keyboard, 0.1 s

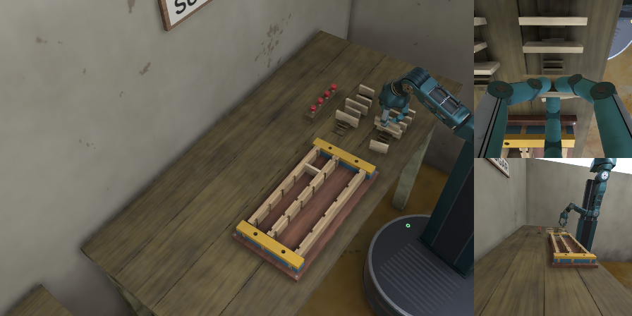R 436 1160 1106, 0 100 0, 36 0 -93, 10, tips 0 -12 150, 10 6 150, -14 8 152. Base. Camera 1260, -6 77 64, 100 7 0

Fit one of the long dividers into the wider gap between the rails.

> a1 r3 s1 x10
